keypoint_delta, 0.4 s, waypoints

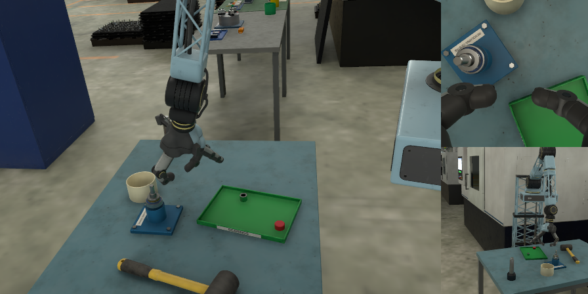R -167 601 956, -20 95 23, 74 0 67, 39, tips 0 -32 158, 30 125 157, 0 30 160, -30 125 157. Camera 1591, -4 48 88, 100 9 0

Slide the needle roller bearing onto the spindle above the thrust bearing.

R635544533505502511522498504t500499500i500499501m500501500r500500500
